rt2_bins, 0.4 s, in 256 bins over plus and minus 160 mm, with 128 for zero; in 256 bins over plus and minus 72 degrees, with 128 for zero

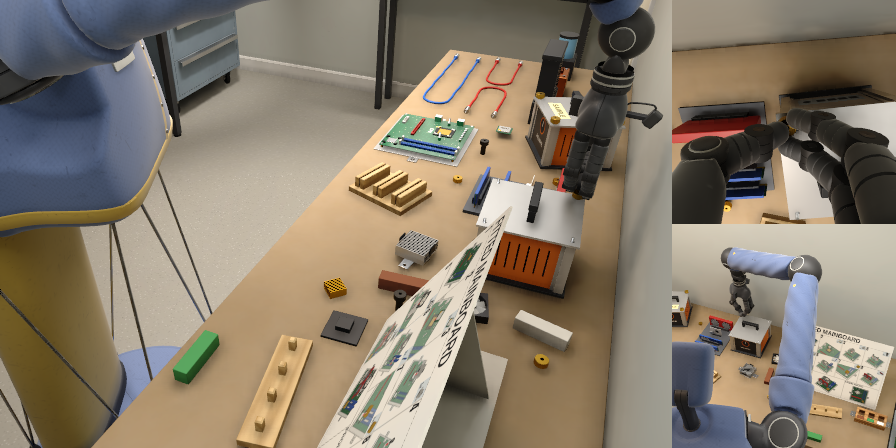R 932 -123 141, 0 1 -100, -56 -83 0, 0, tips 0 -7 173, 15 12 177, -15 5 175. Base. Camera 463 -979 662, 4 82 -57, 100 -4 1

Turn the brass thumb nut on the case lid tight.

0 129 127 129 128 128 49 255 128 130 127 128 126 126 128 127 128 128 128 128
